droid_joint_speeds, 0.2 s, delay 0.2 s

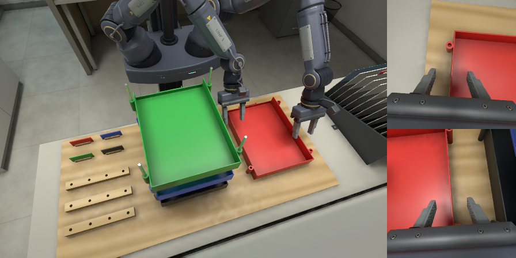R joints -53 65 -8 90 -58 33 97, 471 152 86, 50 0 -86, 1 -100 0, 59. L joints 22 44 0 84 -18 22 -12, 600 393 81, 42 0 -91, 0 -100 0, 60. Torso joints 587. Base. Camera 861 -148 749, -50 17 -85, 28 96 3

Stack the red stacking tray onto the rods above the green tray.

[0.00, 0.00, 0.00, 0.00, 0.00, 0.00, 0.00, 0.46, 0.00, 0.00, 0.00, 0.00, 0.00, 0.00, 0.00, 0.45, 0.000, 0.000, 0.000, 0.00]
